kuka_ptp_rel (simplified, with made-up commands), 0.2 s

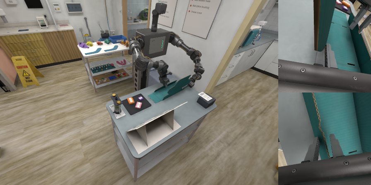R joints 87 27 -108 117 -54 -16 83, 451 -88 882, 10 32 -94, 99 0 11, 27. L joints 63 31 -86 74 -33 34 52, 569 55 880, -5 -91 -41, -99 -1 16, 3. Torso joints 761. Base. Camera 1120 -905 1659, -61 43 -66, 54 84 4

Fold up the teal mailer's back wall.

R: PTP_REL {A1 -1.58, A2 0.21, A3 0.02, A4 -3.53, A5 1.62, A6 0.87, A7 -3.78}
R: GRIP(25.7)
L: PTP_REL {A1 -0.97, A2 1.47, A3 0.22, A4 3.35, A5 2.12, A6 -3.16, A7 -3.01}
L: GRIP(0.0)
